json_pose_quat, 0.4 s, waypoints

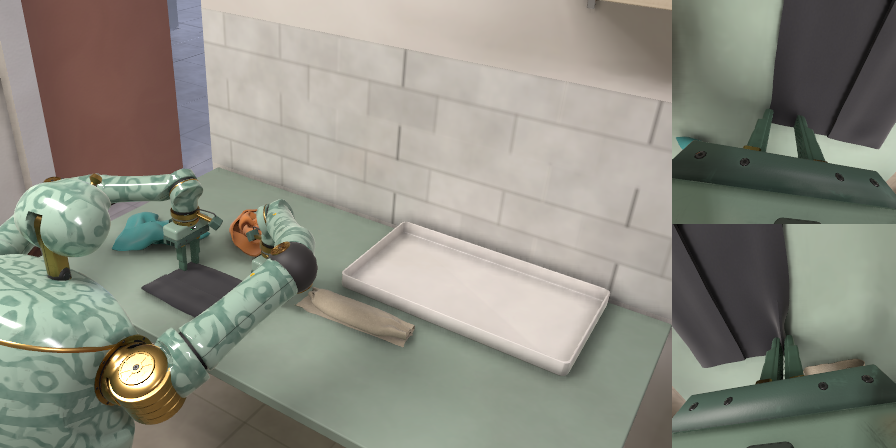R 628 -111 15, -8 1 -100, 100 0 -8, 5. L 624 157 16, -2 1 -100, -100 -1 2, 31. Base. Camera -374 -944 972, 72 48 -50, 56 -83 2
{"right": {"position": [0.628, -0.111, 0.015], "rotation": [0.030, -0.706, -0.707, 0.024], "gripper": 0.005}, "left": {"position": [0.624, 0.157, 0.016], "rotation": [0.002, 0.710, -0.704, -0.009], "gripper": 0.031}, "base": [0.000, 0.000, 0.000]}

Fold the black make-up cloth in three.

{"right": {"position": [0.628, -0.110, 0.012], "rotation": [0.025, -0.705, -0.708, 0.024], "gripper": 0.004}, "left": {"position": [0.638, 0.157, 0.023], "rotation": [0.020, 0.709, -0.704, -0.024], "gripper": 0.040}}
